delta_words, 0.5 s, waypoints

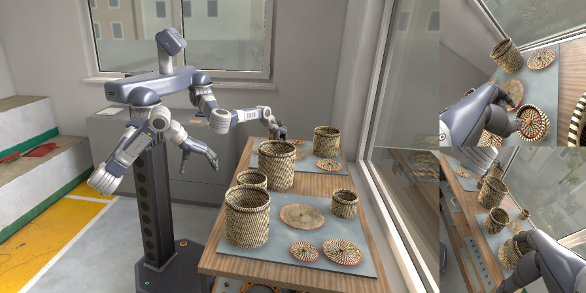R -83 490 965, 3 100 1, 96 -3 29, 96, tips 15 -12 123, 21 106 124, 4 106 125, -13 107 122, -28 104 102. L 321 632 1506, 3 100 1, -85 3 -53, 14, tips 15 -26 125, 15 -68 126, 6 -43 74, -10 -40 66, -21 -39 60. Base. Camera 752, 0 39 92, 100 1 0

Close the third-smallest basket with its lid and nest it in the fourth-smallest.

R right 1 away 1 tipaway 0t500500500 L right 97 down 13 away 158 tipaway 0 open 1t500500500i500500500m500500499r500500500l500500499 B500500500
